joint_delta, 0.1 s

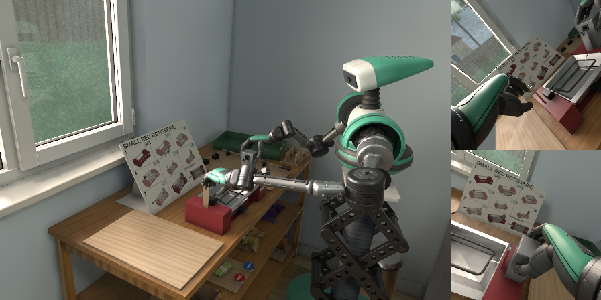R joints 33 27 -44 126 -1 -91 73, 491 -62 186, 32 21 -92, 91 -32 24, 53, tips 15 9 124, 21 77 125, 4 77 125, -13 78 122, -28 74 109. L joints 48 82 -52 98 132 -33 -57, 534 328 202, 31 -29 -90, -68 59 -43, 26, tips 15 -39 125, 21 -80 126, 4 -80 125, -12 -81 122, -28 -83 109. Torso joints 291. Base. Camera 276 1390 789, 20 -91 -37, -97 -24 5

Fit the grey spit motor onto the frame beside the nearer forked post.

R496501499500497503501485t500518498i500492499m500495499r500497499l500500500 L499501500501501500499501t500500500i501499500m500500500r500501500l500501501 B500500500
